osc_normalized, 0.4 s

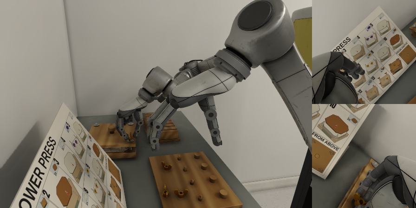R 661 -105 94, 0 0 -100, 99 14 0, 15, tips 16 32 134, 26 64 136, 7 64 136, -11 46 60. L 520 218 257, 0 0 -100, -100 0 0, 104, tips 9 10 133, 25 -112 135, 6 -113 135, -11 -113 131. Base. Camera 599 571 454, -5 -94 -33, -100 5 2

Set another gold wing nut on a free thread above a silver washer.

[0.000, 0.000, 0.000, 0.000, 0.000, 0.000, 0.46, 0.000, -0.006, -0.001, 0.000, 0.034, 0.000, 0.000, 0.027, 0.000, 0.000, -0.011, 0.061, 0.000, 0.000, 0.000, 0.000, 0.000, 0.000, -1.00, 0.000, 0.000, 0.000, 0.000, 0.000, 0.000, 0.000, 0.000, 0.000, 0.000, 0.000, 0.000, 0.000, 0.000, 0.000]
